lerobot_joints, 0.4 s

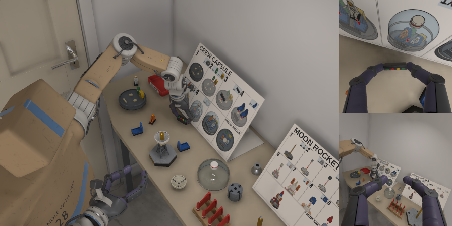R joints 79 26 -32 142 -62 -18 -159, 298 31 482, 28 96 -7, 94 -26 20, 32, tips 0 -25 146, 0 24 147. L joints -32 101 1 84 -53 1 -115, 278 673 43, 9 18 -98, 89 -45 0, 44, tips 0 30 146, 0 -31 146. Torso joints 517. Base. Camera 562 -607 1362, -18 69 -70, 97 24 -2
{"right_j1.pos": 78.8, "right_j2.pos": 26.2, "right_j3.pos": -31.9, "right_j4.pos": 142.1, "right_j5.pos": -62.0, "right_j6.pos": -17.9, "right_j7.pos": -158.7, "right_grip.pos": 25, "right_thumb_x.pos": 0.0, "right_thumb_y.pos": -24.6, "right_thumb_z.pos": 146.2, "right_index_x.pos": 0.0, "right_index_y.pos": 23.8, "right_index_z.pos": 146.6, "left_j1.pos": -31.8, "left_j2.pos": 100.6, "left_j3.pos": 0.7, "left_j4.pos": 84.2, "left_j5.pos": -52.9, "left_j6.pos": 1.1, "left_j7.pos": -115.4, "left_grip.pos": 35, "left_thumb_x.pos": 0.0, "left_thumb_y.pos": 30.4, "left_thumb_z.pos": 145.8, "left_index_x.pos": 0.0, "left_index_y.pos": -30.6, "left_index_z.pos": 146.3, "t1.pos": 516.9, "forward.pos": 0.0, "left.pos": 0.0, "turn_left.pos": 0.0}

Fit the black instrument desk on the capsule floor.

{"right_j1.pos": 78.6, "right_j2.pos": 26.2, "right_j3.pos": -32.0, "right_j4.pos": 142.1, "right_j5.pos": -62.0, "right_j6.pos": -17.9, "right_j7.pos": -158.8, "right_grip.pos": 26, "right_thumb_x.pos": 0.0, "right_thumb_y.pos": -24.7, "right_thumb_z.pos": 146.2, "right_index_x.pos": 0.0, "right_index_y.pos": 24.3, "right_index_z.pos": 146.2, "left_j1.pos": -20.8, "left_j2.pos": 99.2, "left_j3.pos": -2.4, "left_j4.pos": 84.9, "left_j5.pos": -60.6, "left_j6.pos": 0.0, "left_j7.pos": -117.6, "left_grip.pos": 23, "left_thumb_x.pos": 0.0, "left_thumb_y.pos": 16.9, "left_thumb_z.pos": 142.7, "left_index_x.pos": 0.0, "left_index_y.pos": -10.8, "left_index_z.pos": 141.4, "t1.pos": 517.5, "forward.pos": 0.0, "left.pos": 0.1, "turn_left.pos": 0.0}
